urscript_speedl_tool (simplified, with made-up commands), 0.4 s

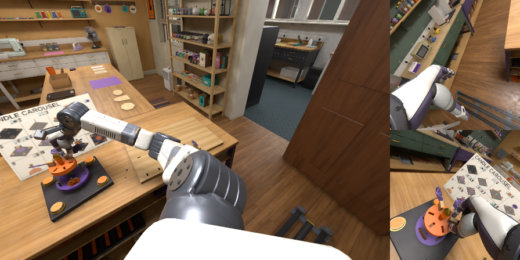R -526 462 440, -8 99 -12, -95 -4 30, 7, tips 16 31 124, 16 62 125, 7 43 67, -10 42 59, -22 40 54. L -549 329 -314, 0 100 0, 99 0 -16, 96, tips 15 12 123, 21 -106 124, 4 -106 125, -13 -107 122, -28 -104 102. Base. Head -81 37. Camera 630, 0 61 80, 100 0 0

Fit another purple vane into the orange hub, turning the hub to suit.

right: speedl(in_tool([0.003, -0.001, -0.045, 0.00, 0.00, 0.00]), a=5)
right: rq_move(236)
right: set_thumb([-0.002, -0.001, 0.000])
right: set_index([0.000, 0.000, 0.000])
right: set_middle([-0.002, 0.002, 0.011])
right: set_ring([0.000, 0.000, 0.009])
right: set_little([0.002, -0.002, 0.008])
left: speedl(in_tool([0.000, 0.000, 0.000, 0.00, 0.00, 0.00]), a=5)
left: rq_move(0)
left: set_thumb([0.000, 0.000, 0.000])
left: set_index([0.000, 0.000, 0.000])
left: set_middle([0.000, 0.000, 0.000])
left: set_ring([0.000, 0.000, 0.000])
left: set_little([0.000, 0.000, 0.000])
set_base([0.000, 0.000, 0.000])
set_head([0.00, 0.00])
